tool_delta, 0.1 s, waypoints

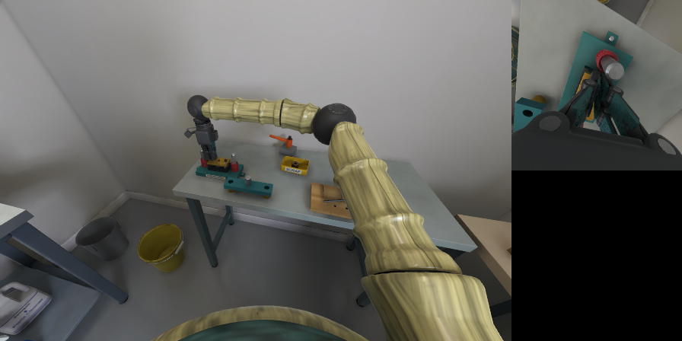R -212 444 676, 2 100 5, 10 -5 99, 3. Camera 1384, 0 62 79, 100 0 0

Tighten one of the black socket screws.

R501500499501501572501
